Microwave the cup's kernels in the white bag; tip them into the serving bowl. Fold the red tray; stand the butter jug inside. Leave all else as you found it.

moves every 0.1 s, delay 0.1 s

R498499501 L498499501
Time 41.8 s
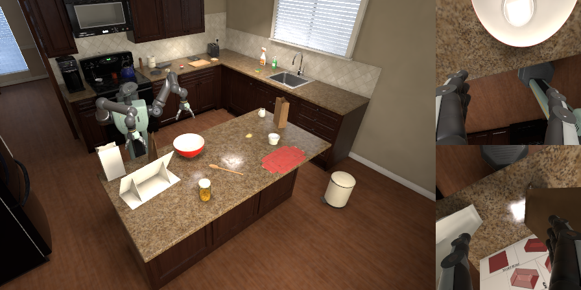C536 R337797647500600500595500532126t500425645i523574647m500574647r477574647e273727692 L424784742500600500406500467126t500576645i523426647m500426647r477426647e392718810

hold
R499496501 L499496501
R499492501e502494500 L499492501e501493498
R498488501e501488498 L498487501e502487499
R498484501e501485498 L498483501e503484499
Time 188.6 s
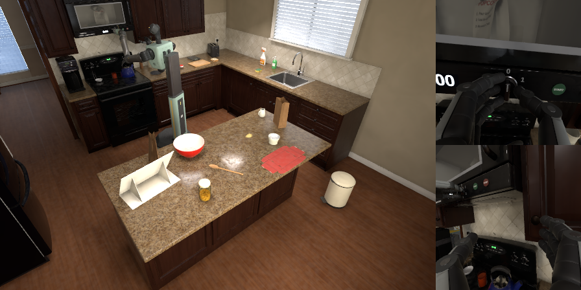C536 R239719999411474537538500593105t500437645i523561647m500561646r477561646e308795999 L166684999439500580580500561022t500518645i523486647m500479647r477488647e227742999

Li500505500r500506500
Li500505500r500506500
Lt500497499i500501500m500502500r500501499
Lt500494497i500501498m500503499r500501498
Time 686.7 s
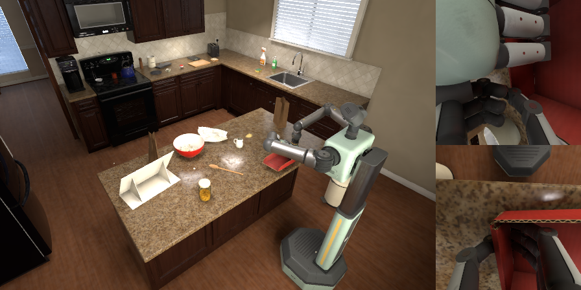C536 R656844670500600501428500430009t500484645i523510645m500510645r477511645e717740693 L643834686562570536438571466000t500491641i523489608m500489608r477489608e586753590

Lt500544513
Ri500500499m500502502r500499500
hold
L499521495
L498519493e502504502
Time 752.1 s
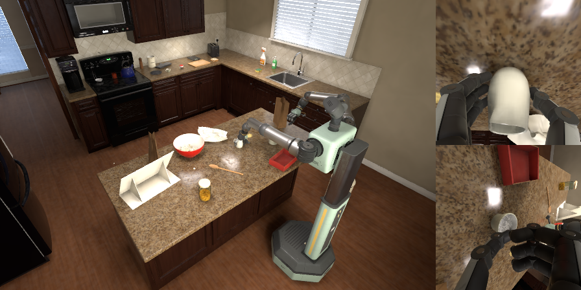C536 R661800739447572455445430454000t500499645i523511608m500511608r477511608e753730714 L546841716482594529415500447065t500543645i523465647m500460647r477467647e584748627

Lt500501500i500505500r500500499
Lt500496500i500501500m500502500r500502500
Lt500489499i500502499m500505499r500503499
L500495497t500484498i500505499m500507499r500506499
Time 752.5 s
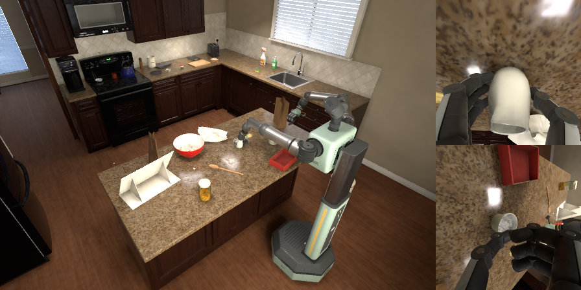C536 R661800739447572455445430454000t500499645i523511608m500511608r477511608e753730714 L546841716482594529415500447065t500543645i523467647m500460647r477468647e584748627

L500489497i500506499r500507499
L500479498t500486498i500508499m500507500r500508499
L501471497t500486498r500509499
L500464496
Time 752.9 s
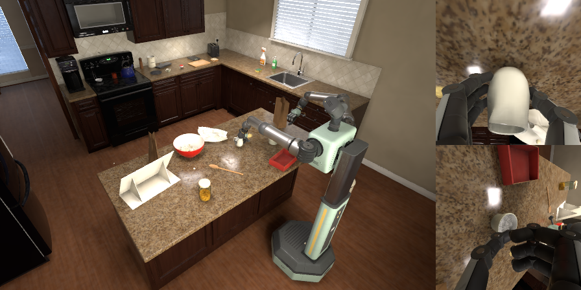C536 R661800739447572455445430454000t500499645i523511608m500511608r477511608e753730714 L546835717482594529415500447062t500541645i523467647m500461647r477468647e583745627

L500459497
L500468497499500500500
L500486497
hold
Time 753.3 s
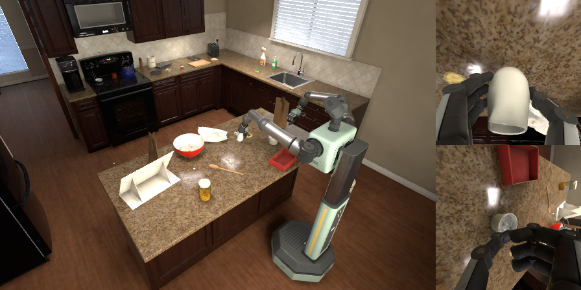C536 R661800739447572455445430454000t500499645i523511608m500511608r477511608e753730714 L546821716482594529415500447062t500541645i523467647m500461647r477468647e582736625

hold
hold
hold
hold
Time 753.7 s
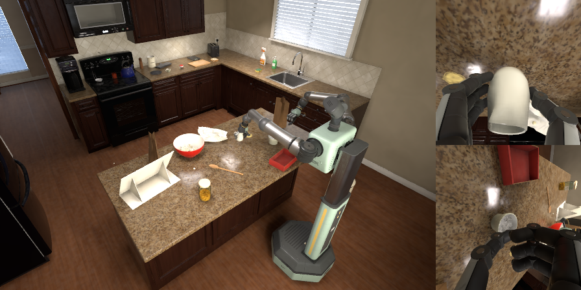C536 R661800739447572455445430454000t500499645i523511608m500511608r477511608e753730714 L546821716482594528415500447062t500541645i523467647m500461647r477468647e582736625

L509498492
L517498488501501500500
L521497485
L524496483500501500500
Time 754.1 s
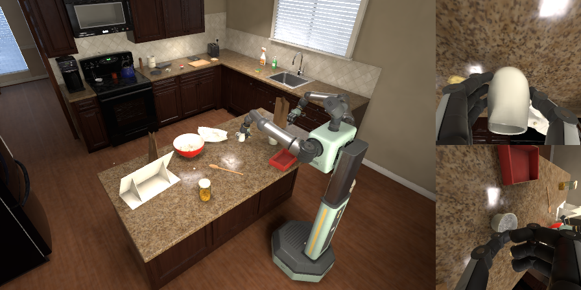C536 R661800739447572455445430454000t500499645i523511608m500511608r477511608e753730714 L551821713482594529415500448062t500541645i523467647m500461647r477468647e579733622

L530496480500502500500
L535497478500502500500
L537497476500502500500
L539497475500502499500
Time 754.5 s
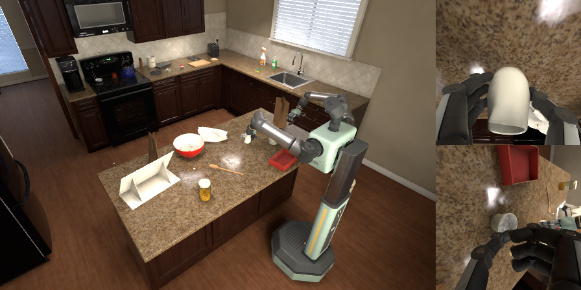C536 R661800739447572455445430454000t500499645i523511608m500511608r477511608e753730714 L564820705482594530413499450062t500541645i523467647m500461647r477468647e572729614

L540496474500502499500
L542496473500503499500e497492493
L544498472e500492497
L546499471499502500500
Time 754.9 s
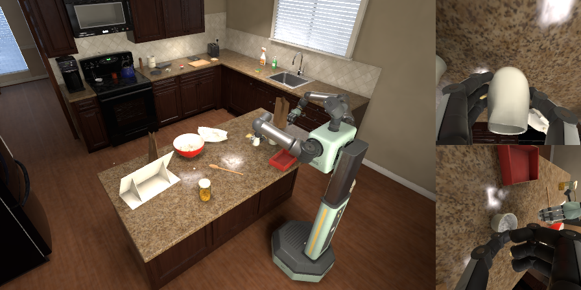C536 R661800739447572455445430454000t500499645i523511608m500511608r477511608e753730714 L580819696483594531412500453062t500541645i523467647m500461647r477468647e569725609

L546499472499503500500
L545500472500503499500
L545500472500503499500e505498506
L544501472e510495511
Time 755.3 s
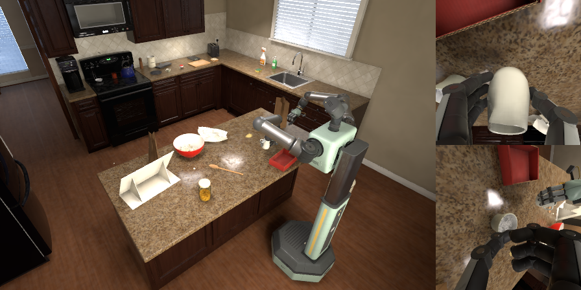C536 R661800739447572455445430454000t500499645i523511608m500511608r477511608e753730714 L602819682485594531410500456062t500541645i523467647m500461647r477468647e569724609

L542501473499502500500
L539502475500503500500
L537502476
L535502477500502499500
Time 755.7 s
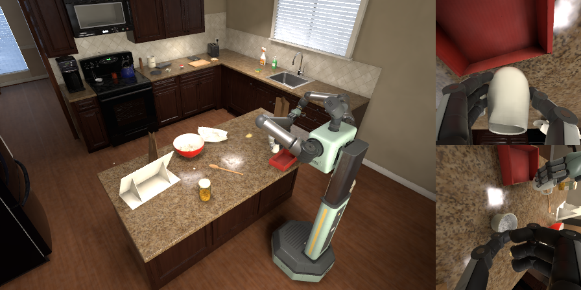C536 R661800739447572455445430454000t500499645i523511608m500511608r477511608e753730714 L620820672486594532408499460062t500541645i523467647m500461647r477468647e574722614

L530501480499502499500e517497515
L526501482e519489514
L522500485500501500500e521485512
L519500487e517490510
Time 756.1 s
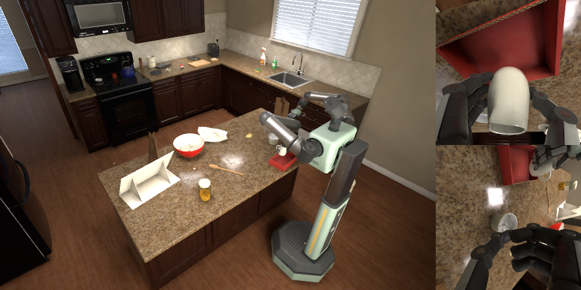C536 R661800739447572455445430454000t500499645i523511608m500511608r477511608e753730714 L633821664487594532408500461062t500541645i523467647m500461647r477468647e581720620

L510500492500501500500e508497505
L503499496
hold
hold
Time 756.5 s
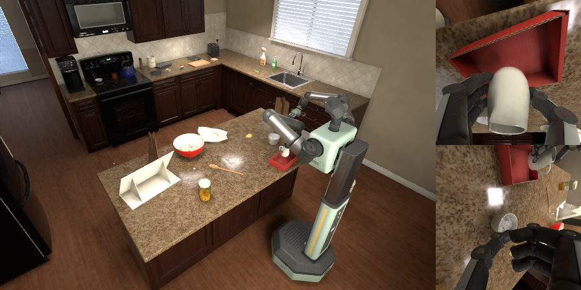C536 R661800739447572455445430454000t500499645i523511608m500511608r477511608e753730714 L637821661487594532407500462062t500541645i523467647m500461647r477468647e586717623

L500499499
hold
L500499500
L500499500
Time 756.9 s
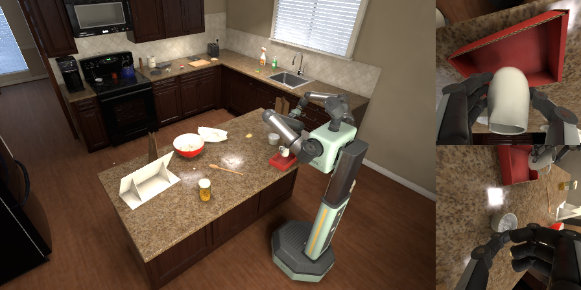C536 R661800739447572455445430454000t500499645i523511608m500511608r477511608e753730714 L637822662487594532407500463062t500541645i523467647m500461647r477468647e586717623

hold
hold
L502510497
L504521495
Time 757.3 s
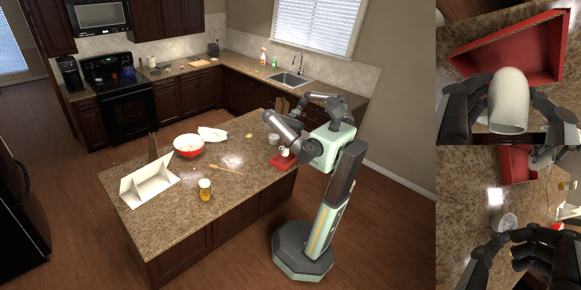C536 R661800739447572455445430454000t500499645i523511608m500511608r477511608e753730714 L637822662487594532407500462062t500541645i523467647m500461647r477468647e586717623

L503526496
L501527498
L500524498
L499517498
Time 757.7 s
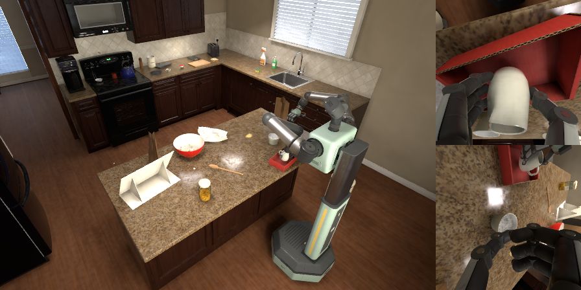C536 R661800739447572455445430454000t500499645i523511608m500511608r477511608e753730714 L638834661487594532407500462062t500541645i523467647m500461647r477468647e587726627

L500508498
L500502498
hold
hold
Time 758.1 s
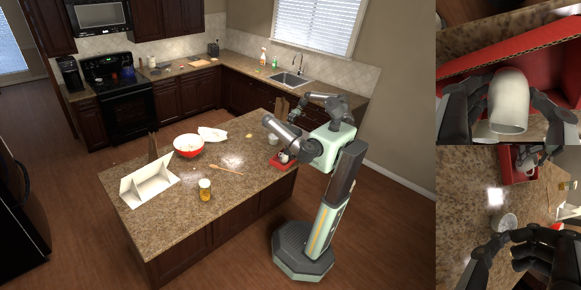C536 R661800739447572455445430454000t500499645i523511608m500511608r477511608e753730714 L637838661487594532407500463062t500541645i523467647m500461647r477468647e588730628

hold
hold
hold
hold
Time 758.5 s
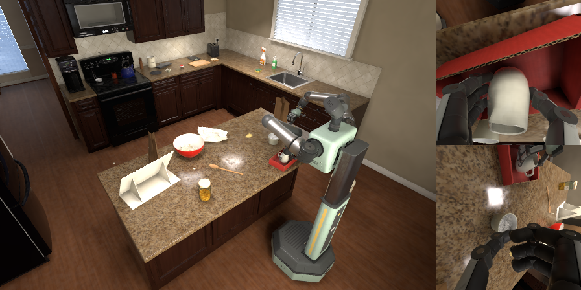C536 R661800739447572455445430454000t500499645i523511608m500511608r477511608e753730714 L637838661487594532407500463062t500541645i523467647m500461647r477468647e587730628

hold
L500500498
L500502498e499501500
L500504498e501501501
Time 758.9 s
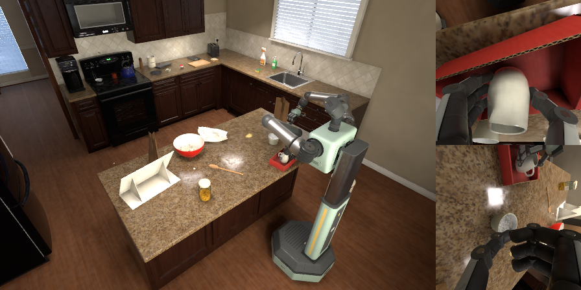C536 R661800739447572455445430454000t500499645i523511608m500511608r477511608e753730714 L637838661487594532407500463062t500541645i523467647m500461647r477468647e587730628

L500504499
L500504499
L500504498
L500499498
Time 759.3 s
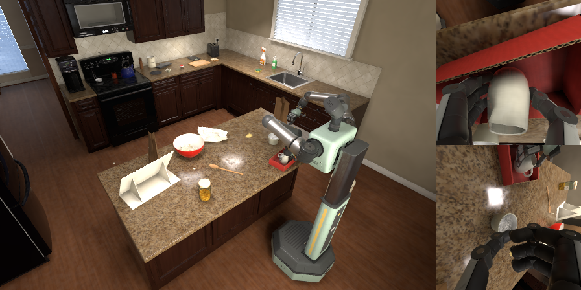C536 R661800739447572455445430454000t500499645i523511608m500511608r477511608e753730714 L637840661487594532407500463062t500541645i523467647m500461647r477468647e588731629

hold
hold
hold
hold
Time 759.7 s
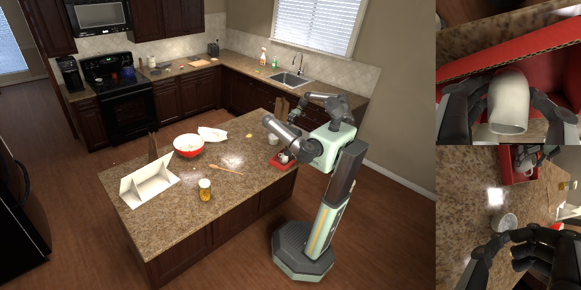C536 R661800739447572455445430454000t500499645i523511608m500511608r477511608e752730714 L637840661487594532407500463062t500541645i523467647m500461647r477468647e588731629

hold
Lt500489499i500506499m500506499r500507499
Lt500496500i500502500m500502500r500503500
Lt500501500i500499500m500499500r500499500
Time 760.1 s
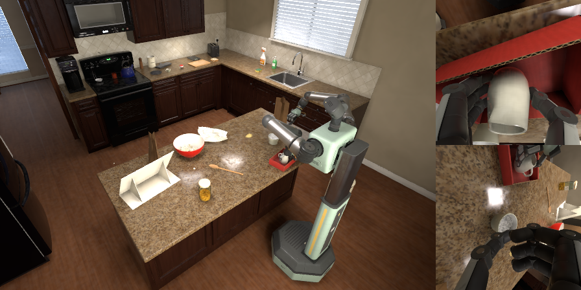C536 R661800739447572455445430454000t500499645i523511608m500511608r477511608e753730714 L637840661487594532407500463062t500541645i523467647m500461647r477468647e588731629

hold
Li500499500m500499500r500499500
Lt500501500i500499500m500499500r500499500
Lt500503500i500497500m500497500r500497500
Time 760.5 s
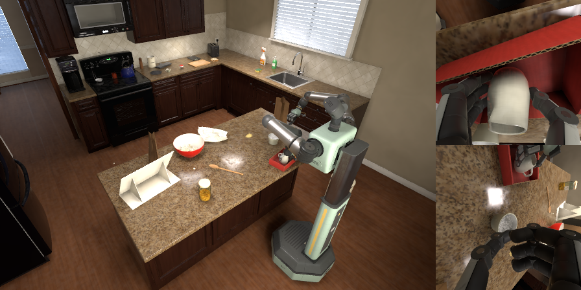C536 R661800739447572455445430454000t500499645i523511608m500511608r477511608e753730714 L637840661487594532407500463065t500543645i523465647m500460647r477466647e588731629

Lt500507500i500491500m500494500r500492500
Lt500509500i500487500m500491500r500486500
Li500489500m500492500r500487500
Lt500504500m500496500
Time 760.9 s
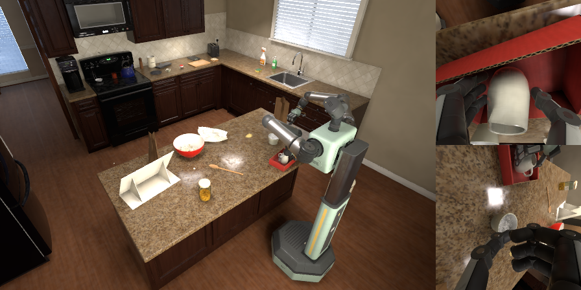C536 R661800739447572455445430454000t500499645i523511608m500511608r477511608e753730714 L637840661487594532407500463076t500548645i523458647m500454647r477459647e588731629

Lt500501500m500499500
hold
hold
L499493498
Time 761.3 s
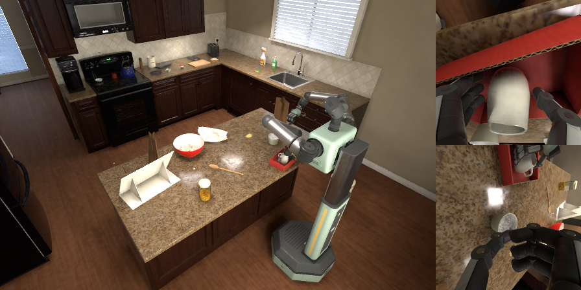C536 R661800739447572455445430454000t500499645i523511608m500511608r477511608e753730714 L637840661487594532407500463083t500551645i523452647m500450647r477451647e588731629

L499486498
L500476497
L501466495
L501458495
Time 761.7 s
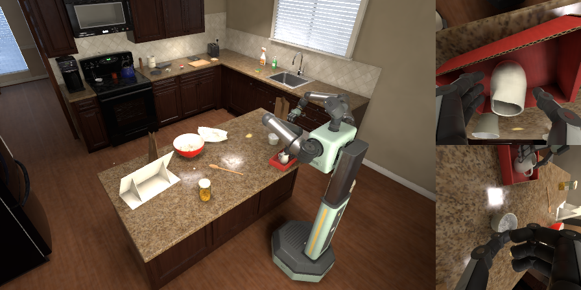C536 R661800739447572455445430454000t500499645i523511608m500511608r477511608e753730714 L637832661487594532407500463083t500551645i523452647m500450647r477451647e587727627

L501452495e500464485
L501451495e499463482
L500454495e500460478
L491459494499500500500e497460471
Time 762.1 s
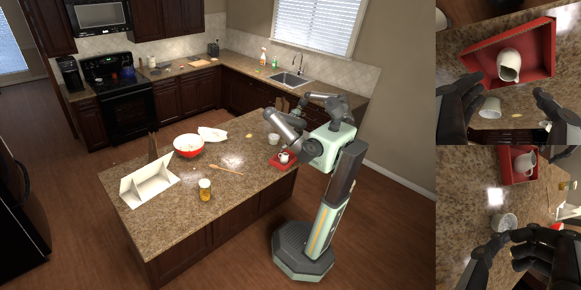C536 R661800739447572455445430454000t500499645i523511608m500511608r477511608e753730714 L638814659487594532407500463083t500551645i523452647m500450647r477451647e586711621

L480462494e487469464
L468471493
L459481492500500500500
L455489491
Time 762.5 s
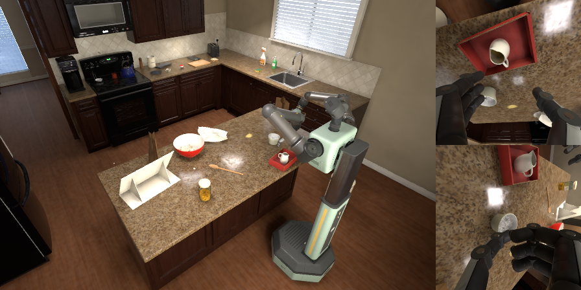C536 R661800739447572455445430454000t500499645i523511608m500511608r477511608e752730714 L628797657487594532407500463083t500551645i523452647m500450647r477451647e581698605

L454493492
L455494492
L455494491e479509460
L454494491e483508460
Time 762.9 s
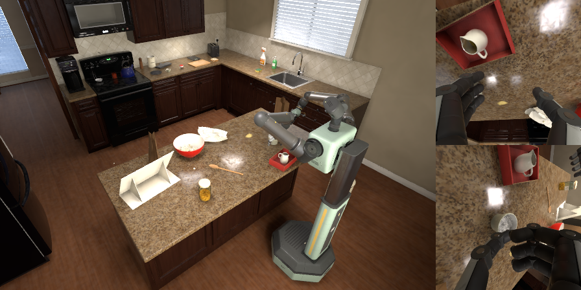C536 R661800739447572455445430454000t500499645i523511608m500511608r477511608e752730714 L607794654488594532407500463083t500551645i523452647m500450647r477451647e567702587

L458494492e485510465
L473496495
hold
L500499499
